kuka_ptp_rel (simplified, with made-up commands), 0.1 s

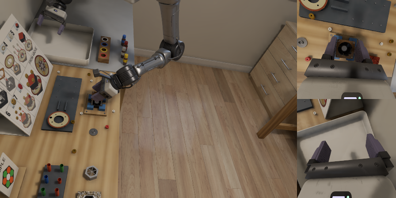R joints -62 -5 12 136 39 -33 123, 145 -258 927, 72 12 -68, 33 -92 19, 94. L joints -22 16 -5 118 45 -66 129, 320 175 885, 36 -57 -74, -84 -54 0, 49. Torso joints 587. Base. Camera 930 567 1657, -68 -18 -71, -47 85 23

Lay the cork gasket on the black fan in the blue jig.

L: PTP_REL {A1 0.06, A2 -0.14, A3 -0.14, A4 -1.14, A5 0.17, A6 0.80, A7 -0.80}
L: GRIP(47.1)
